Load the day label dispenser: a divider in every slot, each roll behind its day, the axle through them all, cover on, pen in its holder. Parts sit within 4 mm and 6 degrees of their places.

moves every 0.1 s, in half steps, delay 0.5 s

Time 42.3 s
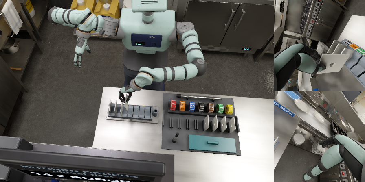C560 R434719424500600500455500410081t513490603i518589604m503590605e392707487 L485762388498593463600500493000t512466604i520455605m506453605e578730421

L506496501
hold
hold
hold
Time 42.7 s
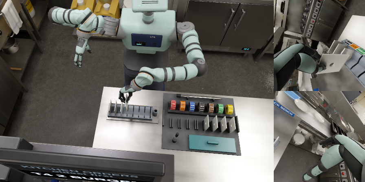C560 R434719424500600500455500410081t513490603i518589604m503590605e392707487 L485762388497593463600500493000t513466604i520455605m505454605e578731421

hold
L504520502502498505500
L504544502505494512500
L504554502503496511500e517538498
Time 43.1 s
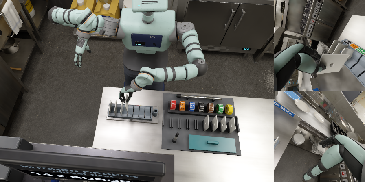C560 R434719424500600500455500410081t513490603i518589604m503590605e392707487 L486762388497593463600500493000t513466604i520455605m505454605e579731421

L504552502501498507500
L504544502
L503538504
L503528504
L501520503
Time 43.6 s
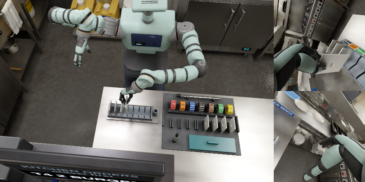C560 R434719424500600500455500410081t513490603i518589604m503590605e392707487 L486767388494593465600504495000t513466604i520455605m505454605e581735421

hold
L504500502
hold
hold
